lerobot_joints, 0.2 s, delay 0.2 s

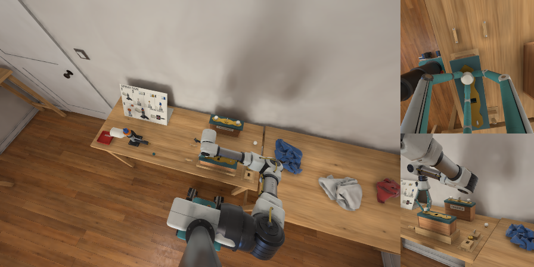R joints 55 18 -82 118 58 -101 135, 400 68 177, 0 0 -100, 76 -65 0, 27, tips 0 -19 199, 18 9 199, -17 11 199. Torso joints 521. Base. Camera 37 14 1245, 43 12 -90, 27 -96 0
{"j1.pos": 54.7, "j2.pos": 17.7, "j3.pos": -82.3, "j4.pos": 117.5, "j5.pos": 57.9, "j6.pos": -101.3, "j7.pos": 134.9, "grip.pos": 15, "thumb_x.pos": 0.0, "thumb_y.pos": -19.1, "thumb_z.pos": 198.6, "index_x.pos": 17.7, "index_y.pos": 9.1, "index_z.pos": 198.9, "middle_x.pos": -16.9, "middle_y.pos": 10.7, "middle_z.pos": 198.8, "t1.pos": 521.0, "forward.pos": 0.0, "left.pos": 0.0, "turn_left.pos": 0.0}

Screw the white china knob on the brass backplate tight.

{"j1.pos": 51.7, "j2.pos": 16.7, "j3.pos": -79.4, "j4.pos": 117.3, "j5.pos": 55.9, "j6.pos": -104.6, "j7.pos": 155.8, "grip.pos": 7, "thumb_x.pos": 0.0, "thumb_y.pos": 0.5, "thumb_z.pos": 191.8, "index_x.pos": -9.1, "index_y.pos": -2.7, "index_z.pos": 188.0, "middle_x.pos": 6.2, "middle_y.pos": -6.6, "middle_z.pos": 187.9, "t1.pos": 520.5, "forward.pos": 0.0, "left.pos": 0.0, "turn_left.pos": 0.0}
